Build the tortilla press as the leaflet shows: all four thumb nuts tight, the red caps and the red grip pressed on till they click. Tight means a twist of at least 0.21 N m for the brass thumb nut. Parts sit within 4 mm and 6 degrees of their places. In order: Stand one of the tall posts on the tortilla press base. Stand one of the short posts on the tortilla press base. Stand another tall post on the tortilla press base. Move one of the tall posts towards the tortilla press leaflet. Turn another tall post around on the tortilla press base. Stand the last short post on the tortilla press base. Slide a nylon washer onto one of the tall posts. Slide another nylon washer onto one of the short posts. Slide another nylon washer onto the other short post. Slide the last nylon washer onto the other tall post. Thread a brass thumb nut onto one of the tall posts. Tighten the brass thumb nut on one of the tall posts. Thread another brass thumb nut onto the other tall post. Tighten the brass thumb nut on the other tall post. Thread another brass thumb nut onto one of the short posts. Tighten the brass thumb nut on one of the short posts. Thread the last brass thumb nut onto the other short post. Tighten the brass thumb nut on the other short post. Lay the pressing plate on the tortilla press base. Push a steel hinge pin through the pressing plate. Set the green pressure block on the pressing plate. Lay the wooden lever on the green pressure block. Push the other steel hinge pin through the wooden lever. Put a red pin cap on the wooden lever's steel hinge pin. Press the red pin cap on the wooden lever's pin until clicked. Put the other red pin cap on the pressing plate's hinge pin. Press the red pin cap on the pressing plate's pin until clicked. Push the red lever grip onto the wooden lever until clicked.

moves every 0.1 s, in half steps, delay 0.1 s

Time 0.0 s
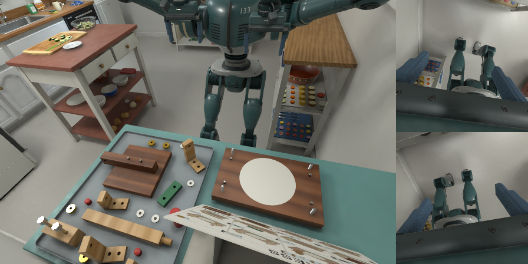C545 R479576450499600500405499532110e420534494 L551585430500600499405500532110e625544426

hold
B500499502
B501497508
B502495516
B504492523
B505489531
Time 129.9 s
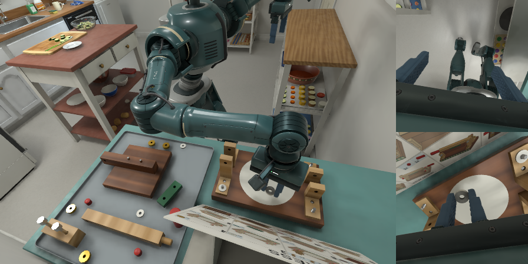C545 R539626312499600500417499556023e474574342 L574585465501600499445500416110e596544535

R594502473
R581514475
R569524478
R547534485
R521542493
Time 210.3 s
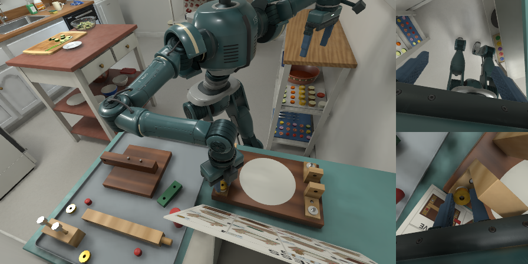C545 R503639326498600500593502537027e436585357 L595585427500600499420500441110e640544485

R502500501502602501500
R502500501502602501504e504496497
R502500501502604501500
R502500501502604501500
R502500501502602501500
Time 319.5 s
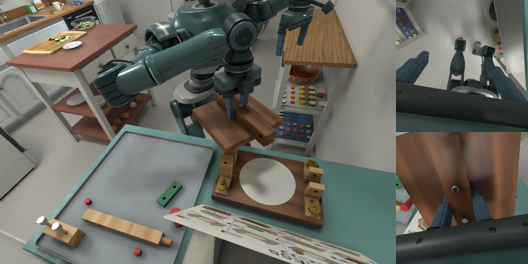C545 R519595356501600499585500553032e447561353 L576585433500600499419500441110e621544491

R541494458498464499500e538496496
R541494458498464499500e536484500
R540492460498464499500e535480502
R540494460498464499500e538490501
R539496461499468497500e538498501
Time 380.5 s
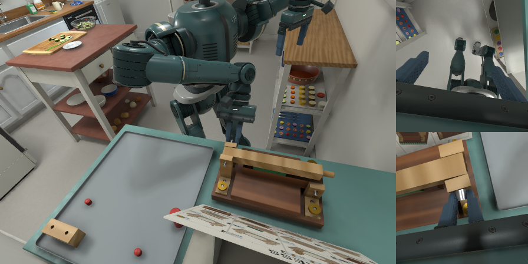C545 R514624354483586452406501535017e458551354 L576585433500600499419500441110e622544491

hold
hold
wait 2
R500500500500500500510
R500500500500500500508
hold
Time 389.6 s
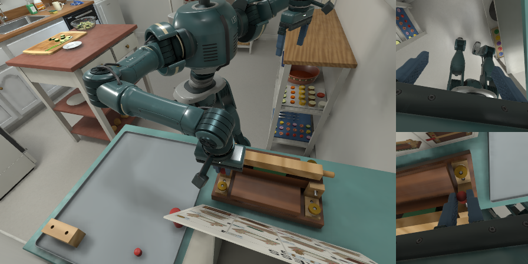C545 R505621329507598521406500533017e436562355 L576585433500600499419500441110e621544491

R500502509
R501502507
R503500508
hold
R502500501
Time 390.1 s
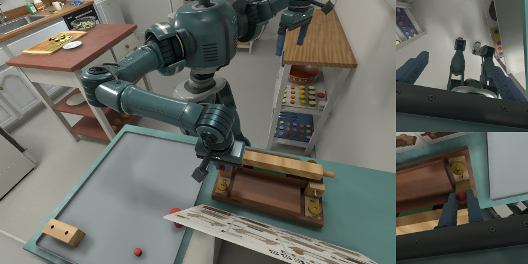C545 R505621331507598520406500534017e435562355 L576585433500600499419500441110e621544491

R500504500503500499500
R500508500
R500506500503500499500
hold
hold
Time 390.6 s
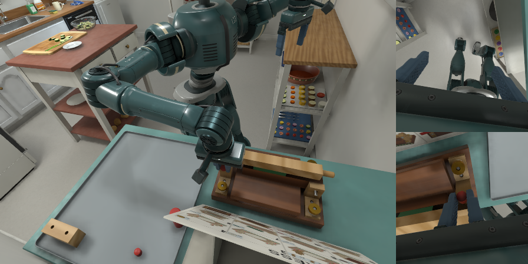C545 R505622331508597522406500534017e435563355 L576585433500600499419500441110e621544491

R500504500513500495500
R500504500528500489500
R501506498533500487500
R501506498533500487500e520516492
R500504500533500487500
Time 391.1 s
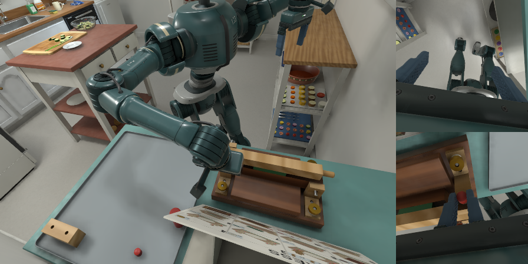C545 R505623331516588544406500534017e438567354 L576585433500600499419500441110e621544491

R502504501531500486500
R502502501525500490500
R502498501514500494500
R501498503505500498500
R502498505
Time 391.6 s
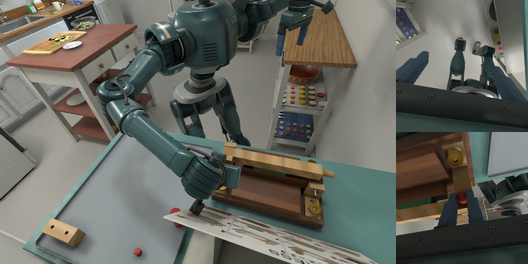C545 R505623332522577560406500534017e442571352 L576585433500600499419500441110e622544491

hold
hold
hold
R501500503
hold
R502500505503500499500
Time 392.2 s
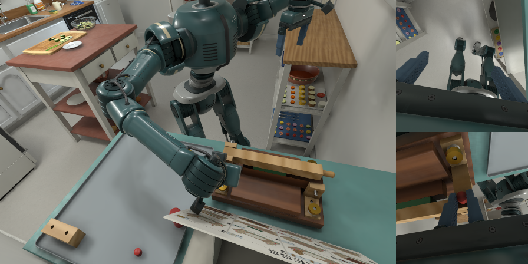C545 R506623333522577560406500534017e441571353 L576585433500600499419500441110e622544491

R502500505503500499510
R501500503500500500509
hold
hold
R500498500500502500503
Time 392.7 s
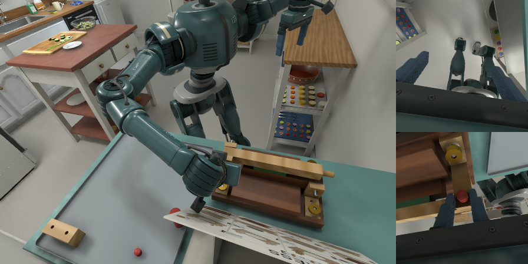C545 R506623333522576561406500534026e441571353 L576585433500600499419500441110e622544491

R497486492497506501500
R496474485495512502509
R498476490491520505500
R503486499490528506507
R506494505489532508500
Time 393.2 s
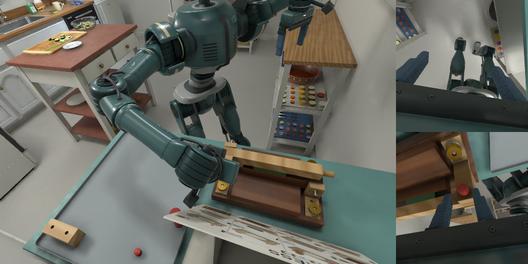C545 R506618331528581552412500548042e436568354 L576585433500600499419500441110e622544491

R508496506488532507506
R505496507489532508500e466484515
R505496509491532509507
R505496509491530509500
R505498509490530511506
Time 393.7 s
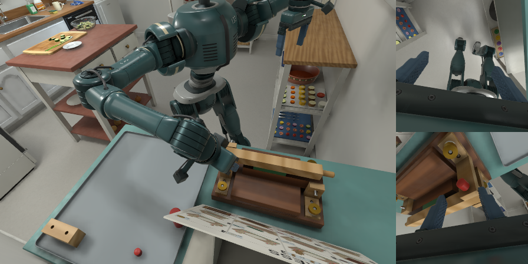C545 R507617334534588533431500572055e427565358 L576585433500600499419500441110e621544491

R505496509492532512500
R505496509492532512507
R503496508494532513500
R503496508494530513506
R502498510494530513500
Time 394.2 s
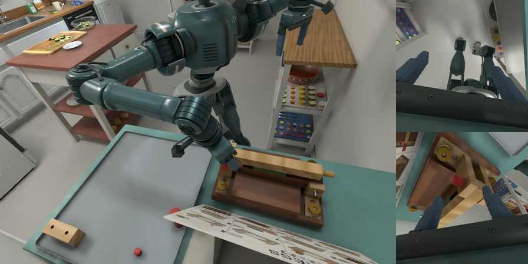C545 R508616336531594516455500589075e424562360 L576585433500600499419500441110e621544491

R502496510496532513507
R502496510497532514500
R503496513497530514506
R501496512497530514500e514478498
R502496510499532515507
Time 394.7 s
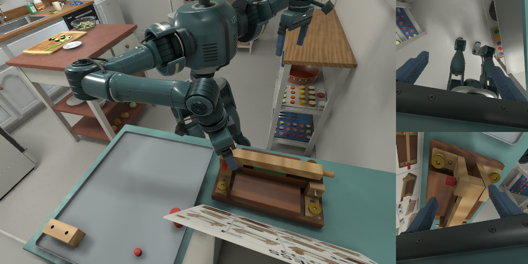C545 R509615339521598504484500599088e426558360 L576585433500600499419500441110e621544491

R501496512499532515500
R501496512502532514506
R501496512502532514500
R500496513502530514506
R502498514504530515500
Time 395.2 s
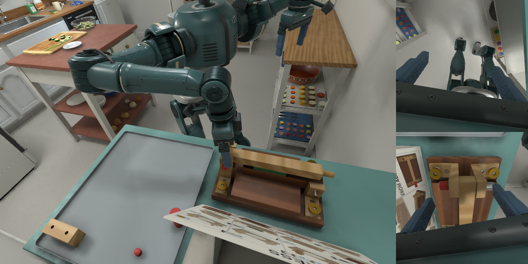C545 R509614342507600500517499598107e431554358 L576585433500600499419500441110e621544491

R502500514505530513503
R501508512504522511500
R499514506502514505500
R499512502501508503500
hold
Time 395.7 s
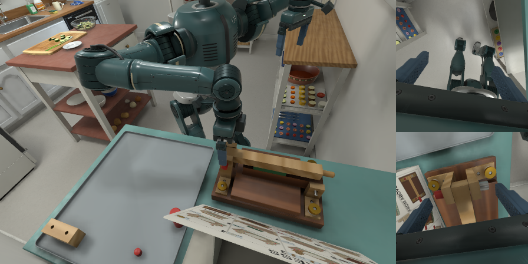C545 R509616344500600501533499595110e436552357 L576585433500600499419500441110e621544491

hold
hold
R501506498499498502500
R503514495498498504500
R502522496e510498498
R501528498
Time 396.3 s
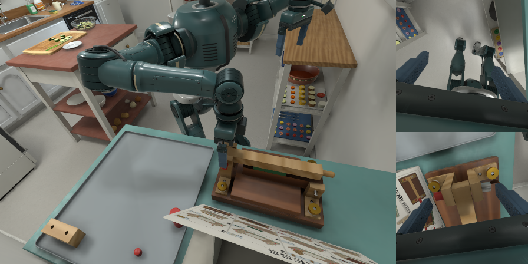C545 R510619344498600501532500595110e437552357 L576585433500600499419500441110e621544491

R500526500
R500522500
R500512500
R500506500500500500488
R500504500
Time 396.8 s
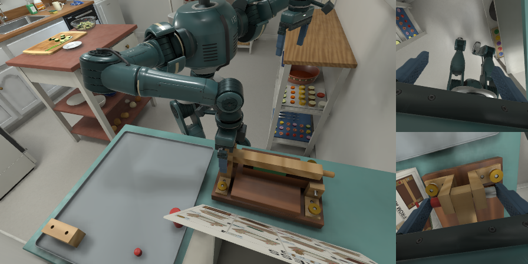C545 R510624344498600500532500595108e438554356 L576585433500600499419500441110e621544491

hold
R500504500
hold
hold
hold
R500506500500500500504
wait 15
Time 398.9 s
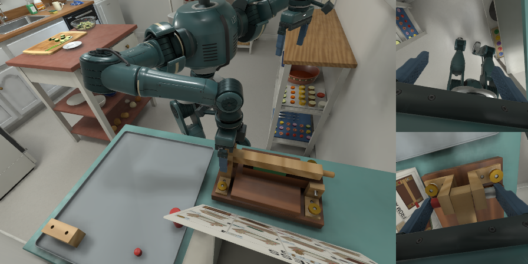C545 R510624344498600500532500595104e438554356 L576585433500600499419500441110e621544491

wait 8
R500500500
hold
hold
hold
hold
R500502500500500500510
R500500500500500500505
R500484500
R500466500
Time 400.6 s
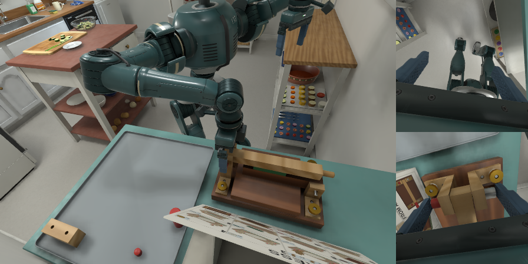C545 R510623344498600500532500595109e438553356 L576585433500600499419500441110e621544491

R500462500
R496472500500498500496
R470490503502490505500
R440504504502482510494
R415512505503474513500
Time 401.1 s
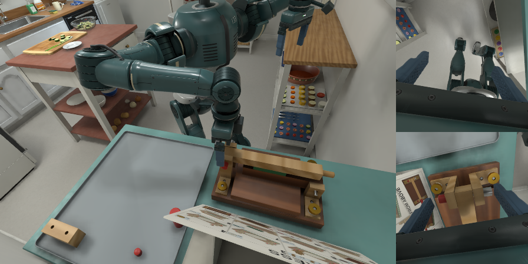C545 R503617344495600501525501597099e433553358 L576585433500600499419500441110e621544491

R401516507504470515495
R396518507503468517500e436520526
R397516505500468518495
R397516505500468518500
R397516505500468518494
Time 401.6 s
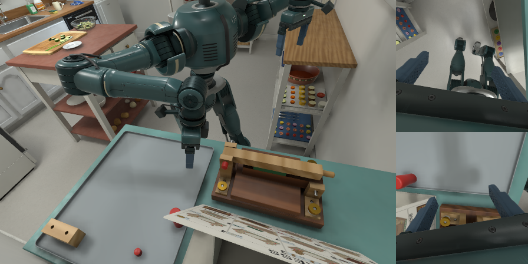C545 R475621345480598498495501600089e414560366 L576585433500600499419500441110e622544491

R398516503497468519500
R398516503496468518495
R398516503496470518500
R399516502496470518494
R399514502494468517500e443558579
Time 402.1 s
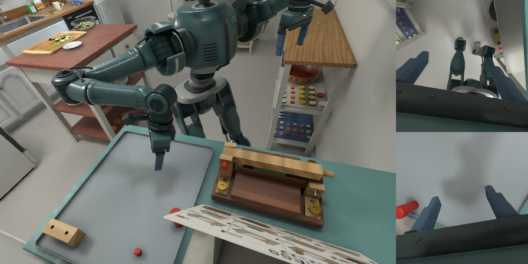C545 R447626346467594488466500594072e396577381 L576585433500600499419500441110e622544491

R397514501492468516495e445544593
R397514501489468517500e448532606
R400514500490468515494e456522612
R400514500490468515500e467518617
R400514500488468514495e477516624
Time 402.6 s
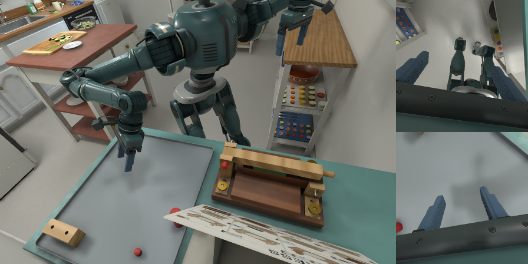C545 R419630346461587469439500579061e383585410 L576585433500600499419500441110e621544491

R402514499487470513500e487512625
R402512499487470513494e495500623
R404514500486468511500
R404514500486468511495e508464606
R403512501484470510500e510428579
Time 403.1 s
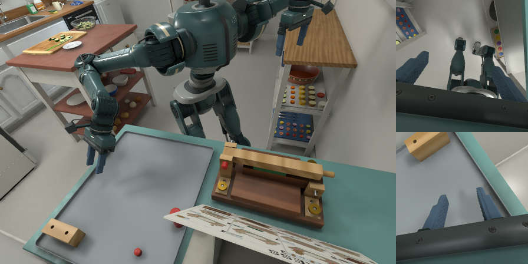C545 R392633346464577448418500558045e382583443 L576585433500600499419500441110e621544491

R403512501485470508495e511418559
R406512501483468507500e512418535
R406514501483468507494e508424506
R406514501484470505500e504438491
R410512502483472503500
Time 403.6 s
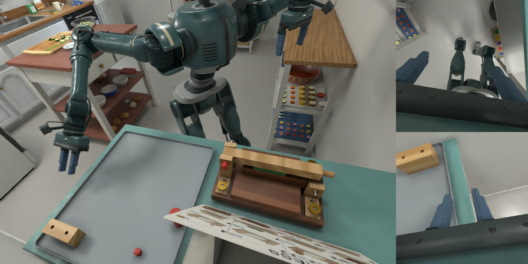C545 R366637346477566429405500531034e384562450 L576585433500600499419500441110e621544491

R428508502485476504500
R451504500489484504500
R478502500496492500500
R494500499498498499497
hold
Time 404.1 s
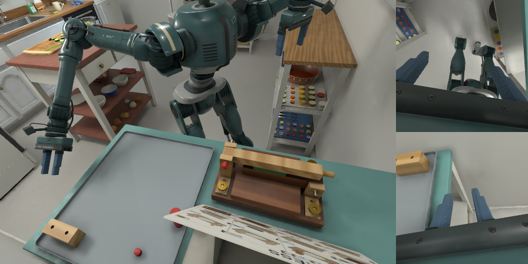C545 R355638346486560421402501518031e383557443 L576585433500600499419500441110e621544491

hold
hold
hold
B504502503
B514509513
B527517526
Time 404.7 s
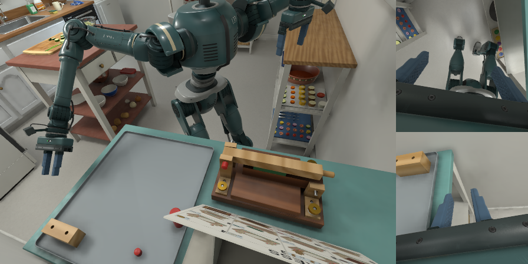C545 R362638341489560421401501515031e387557441 L581585434501600499421500439110e624544492

B537523535
B541525538
B536522533
B524515523
B511507511
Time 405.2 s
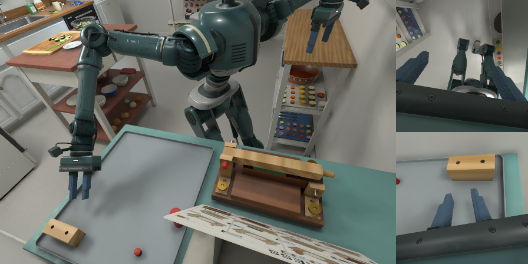C545 R397638319497560420400500504031e412558420 L605585436500600499428500430110e641544499

B510504509
B521508517
B535515529
B543519536
B543519536
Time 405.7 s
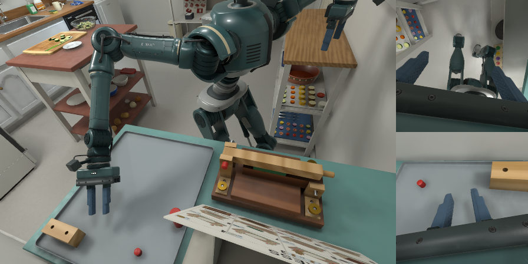C545 R423638304504560420400501496031e430557405 L621585437500600499434500425110e652544504

B535515529
B521509517
hold
hold
hold
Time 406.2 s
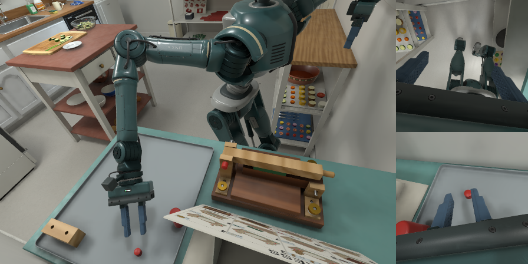C545 R442638295508560421400500490031e444558396 L632585439500600499439500421110e660544507

hold
hold
hold
hold
R498490504
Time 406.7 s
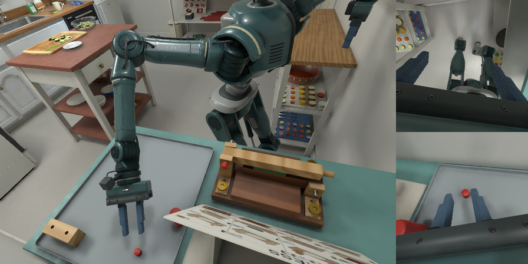C545 R442638295508560421400501490031e443558396 L631585439500600499439500421110e659544507

R496486507
R494514513501502503500
R491544513503502504500
R493546501
R497530487
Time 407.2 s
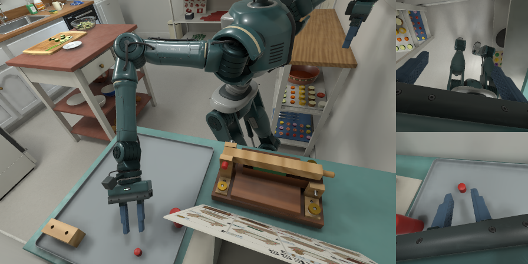C545 R440644296507561421400499491031e442562398 L632585439500600499439500421110e659544507

R501514489
hold
R500500500
hold
R501500498
R505506489
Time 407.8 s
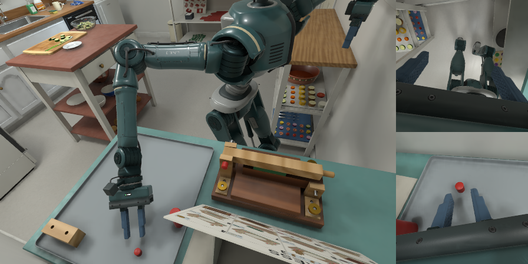C545 R441645295506561421400499491031e442564396 L632585439500600499439500421110e659544507

R508514479
R509522469
R506526465499500502500
R504522473
R502512483
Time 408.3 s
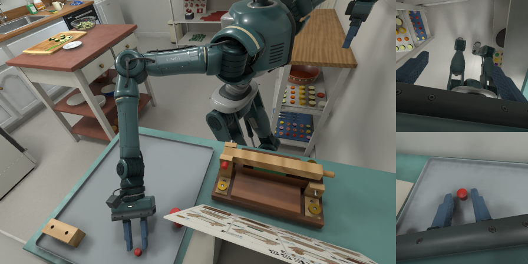C545 R443651288506561421400498491031e442570390 L632585439500600499439500421110e659544507

hold
hold
R499500502500500500469
hold
R500502500
